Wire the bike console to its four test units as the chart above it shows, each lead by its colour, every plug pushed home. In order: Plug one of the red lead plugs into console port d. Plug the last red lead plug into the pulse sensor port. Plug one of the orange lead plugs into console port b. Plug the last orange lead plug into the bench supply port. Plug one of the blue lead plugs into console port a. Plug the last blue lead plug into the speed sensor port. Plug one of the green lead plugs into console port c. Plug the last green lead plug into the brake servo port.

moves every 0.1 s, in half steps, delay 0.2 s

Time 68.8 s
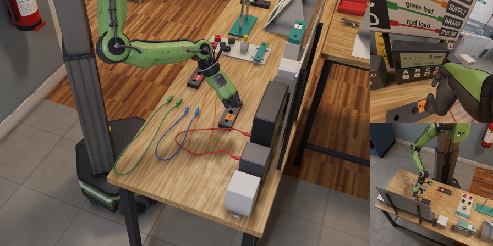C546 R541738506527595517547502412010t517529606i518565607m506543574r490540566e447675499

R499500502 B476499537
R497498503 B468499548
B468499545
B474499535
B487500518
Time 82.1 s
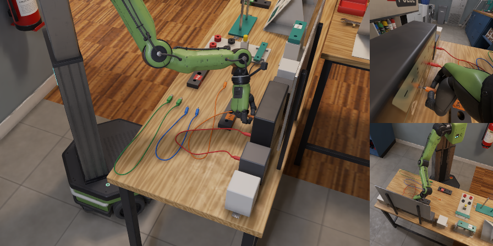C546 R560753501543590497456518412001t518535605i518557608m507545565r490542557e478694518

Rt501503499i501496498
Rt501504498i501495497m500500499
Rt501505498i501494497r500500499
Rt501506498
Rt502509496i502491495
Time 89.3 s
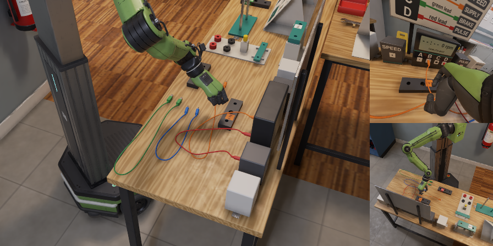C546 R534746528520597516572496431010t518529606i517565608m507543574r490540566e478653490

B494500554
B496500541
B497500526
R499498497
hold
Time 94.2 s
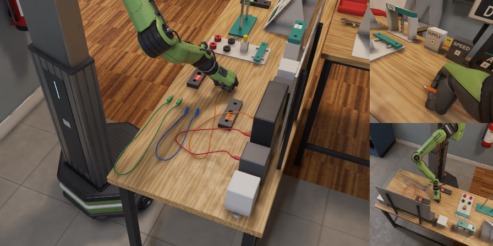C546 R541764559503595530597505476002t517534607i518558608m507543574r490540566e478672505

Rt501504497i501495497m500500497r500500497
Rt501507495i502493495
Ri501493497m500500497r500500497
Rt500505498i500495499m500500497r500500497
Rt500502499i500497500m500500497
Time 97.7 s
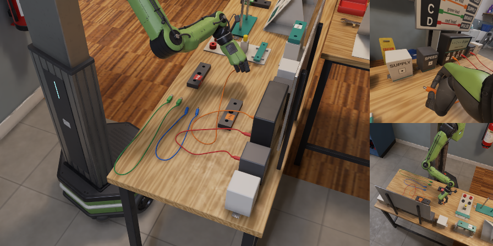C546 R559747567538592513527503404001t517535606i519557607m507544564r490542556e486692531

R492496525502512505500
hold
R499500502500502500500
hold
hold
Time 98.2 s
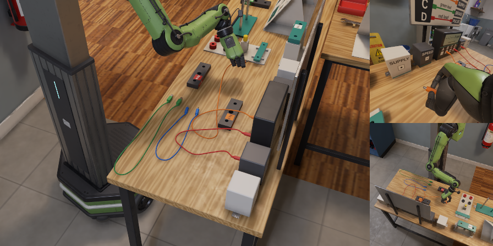C546 R558746572536593512517506402001t517535606i519557607m507544564r490542556e486695537

B504500498
B516500492
B531500485
B538499480
B533499481
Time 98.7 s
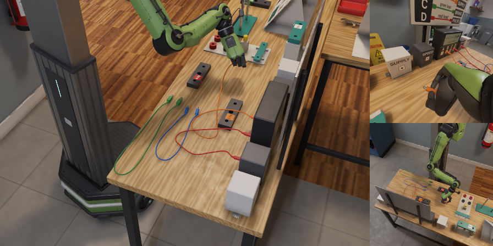C546 R561746573537592512515507401001t517535606i519557607m507544564r490542556e489695540

B519500489
hold
hold
hold
hold
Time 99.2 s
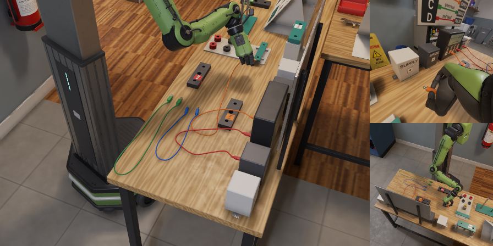C546 R566746574537592510511507401001t517535606i519557607m507544564r490542556e494695544

hold
hold
hold
hold
hold
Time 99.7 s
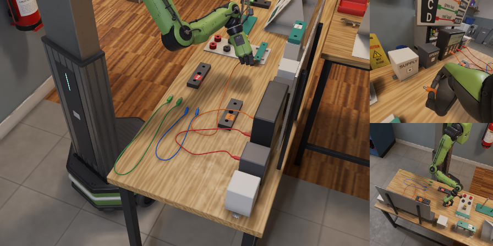C546 R567746575537592510511507401001t517535606i519557607m507544564r490542556e494695544

hold
R508502496500508500500
R513504492499518502500
R520506490499526502500
R523506489499530502500t502502499r500500501
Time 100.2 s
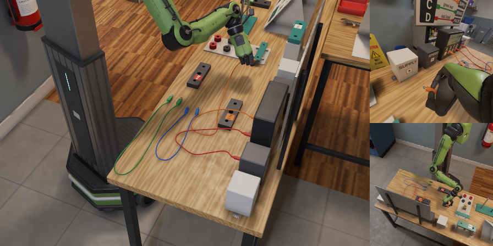C546 R568746574537593508506506400001t517535606i519557607m507544564r490542556e495695546

R523504489499532504500
R518502492499532504500
R515500495499532504500t501504499i501496498
R512500496498532506500
R511502498498530506500
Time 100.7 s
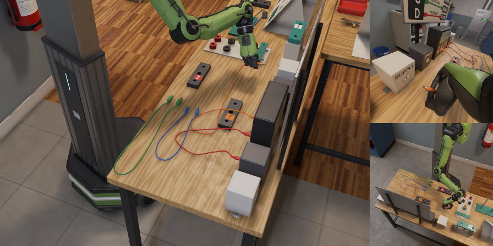C546 R574748571534594496475505403001t519534606i519557607m507544564r490542557e502695557

R511506498500528506500
R514512497501520504500
R514516497501512503500
R510518495
R510514497502502501500
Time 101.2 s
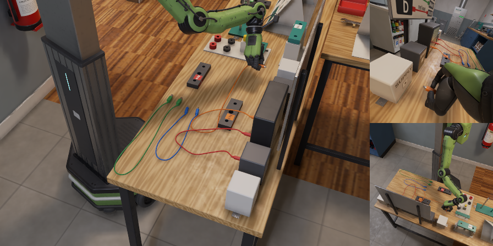C546 R577751570529595491457504410001t519535606i519557607m507544564r490542557e509692567

R505510498
hold
R500502500
hold
hold
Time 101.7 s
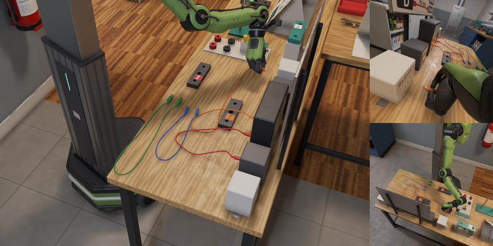C546 R578753570529595491457505410001t519535606i519557607m507544564r490542557e510691568

hold
hold
Rt499503499
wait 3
R511500498502498501500
R524500494503498503500
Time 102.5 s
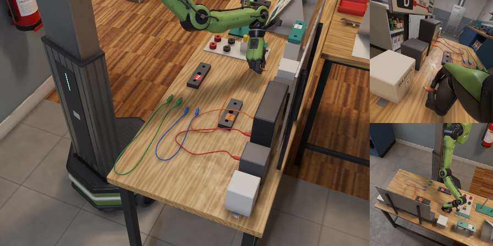C546 R578753570529595491457505410001t517534607i519557607m507544564r490542557e510691568

R534500489504498506500
R536500488504498506500
R529500489505498504500
R518498492t501504498
R510498495
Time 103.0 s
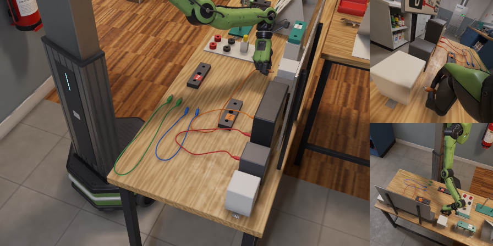C546 R585753567525597495458506409001t517534607i519557607m507544564r490542557e516686572

R506498496
R504500499
R504500499
R504500499501500498500
R508500496
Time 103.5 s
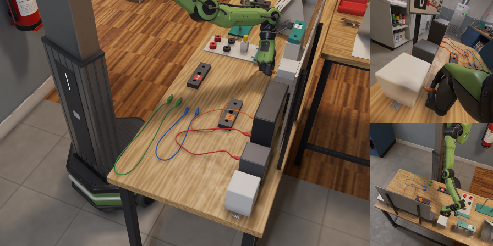C546 R587753566525597496459507409001t518535606i519557607m507544564r490542557e517684573

R508500496502500501500
R508500496502500501500
Ri501495498
R504498499t502505498i501494497m500501499r500501499
Rt502506498
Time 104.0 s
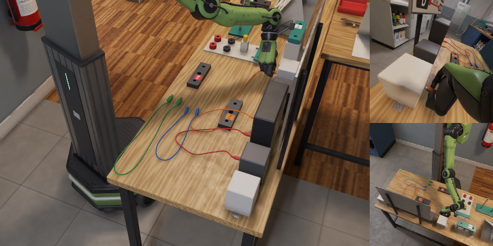C546 R588753566525597497459508409001t517535606i519557607m507544564r490542557e518683574

Rt502507497i501493496
Rt502508497i501492496m500500499r500500499
Rt502513494i502488493m500499500
R503500499t503517491i503485490
R505500498i503484489
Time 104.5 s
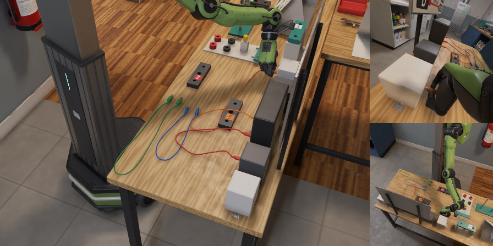C546 R588753566525597497458508409000t518536606i520557608m507545563r490543556e518683574

R509500499i502483488m500501500
R510498497503500499500
R513498494m500501499
R513500494
R515500493503500499500
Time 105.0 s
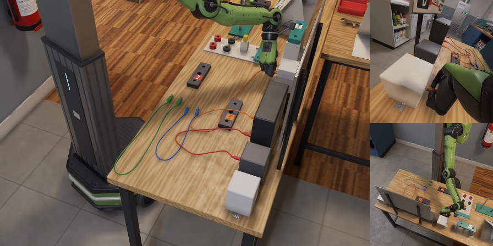C546 R589753566526597498459509409000t517537606i518557608m507545563r490543556e519682574

R515500493
R518498492503500499500
R520498492503500497500
R515500493
R515500493t504516491i504483490
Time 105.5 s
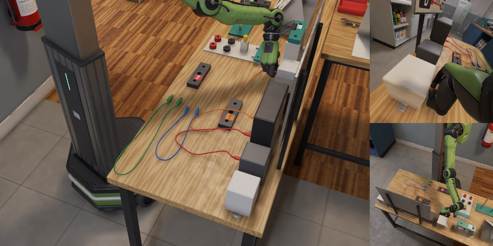C546 R591753565526596499458511410000t516537605i518557608m507545562r490543556e520681575

hold
R515500493
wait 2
R510500495
R506500500t505515491i504484490
R504502501500500500500t502507496i502492495
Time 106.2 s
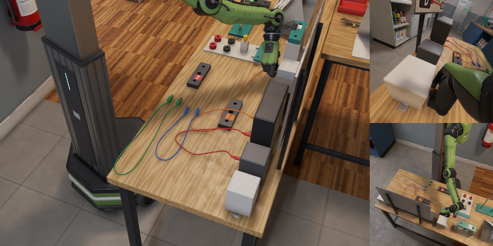C546 R591753565527596499458511410000t515537605i518557608m507545562r490543556e521681575

R504502501t499500500i500499500
Rt500498500i500501500
R504502501500498500500t500497501i500502500
Rt500496501i500503499
R500500500t500496502i500503500
